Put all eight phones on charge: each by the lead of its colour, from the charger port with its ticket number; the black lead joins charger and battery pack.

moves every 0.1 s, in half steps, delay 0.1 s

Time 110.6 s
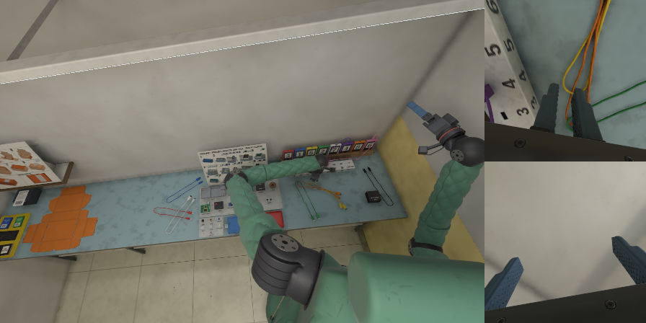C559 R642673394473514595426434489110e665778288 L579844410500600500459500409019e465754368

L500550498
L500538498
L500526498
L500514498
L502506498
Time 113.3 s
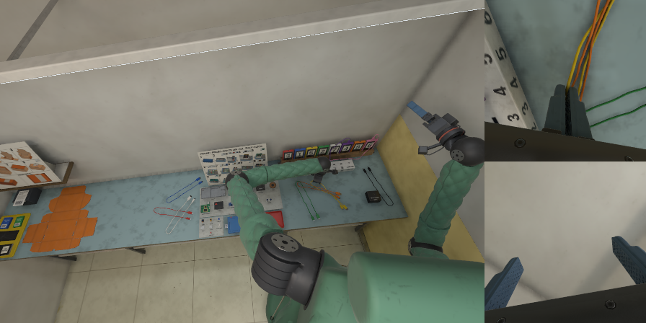C559 R642673394473513595426434489110e665778288 L583841405500600500462500408003e466755368

L545402470
L545402470
L543400473e535478526
L538398477e536474528
L526396485
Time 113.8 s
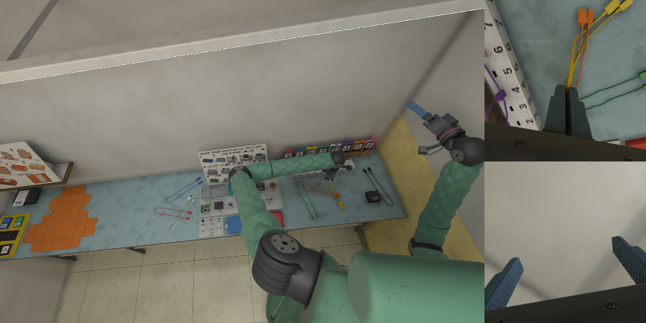C559 R642673394473513595426434489110e665778288 L594816398500600500462500408003e471750374

L515394490
L502396498
L488406503
L479414511
L475426513
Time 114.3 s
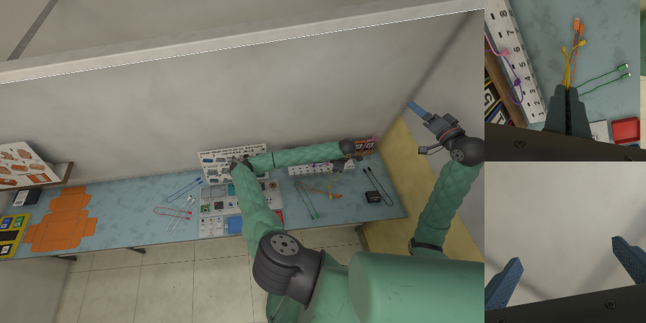C559 R642673394473513595426434489110e665778288 L597791397500600500462500408003e472741379

L473440513
L473454511
L475468511
L481478510
L487488506
